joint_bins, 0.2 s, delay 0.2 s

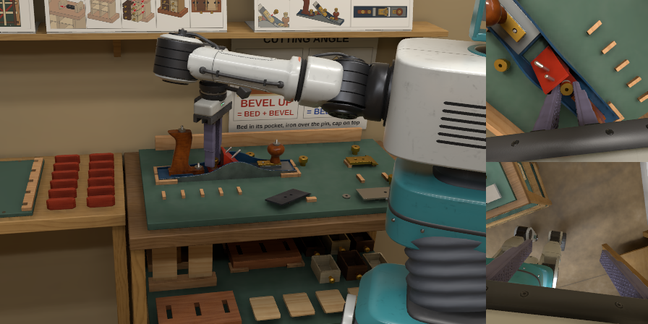R joints 122 55 -80 129 -51 105 -98, 269 -200 302, 0 0 -100, 0 -100 0, 128. L joints 57 101 -72 100 94 -75 -97, 307 572 59, 0 0 -100, -100 10 0, 23. Torso joints 360. Base. Camera -977 162 682, 88 23 -42, 27 -96 4

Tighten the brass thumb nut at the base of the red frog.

128 128 128 128 128 128 128 255 125 130 130 130 129 130 202 76 128 128 128 128
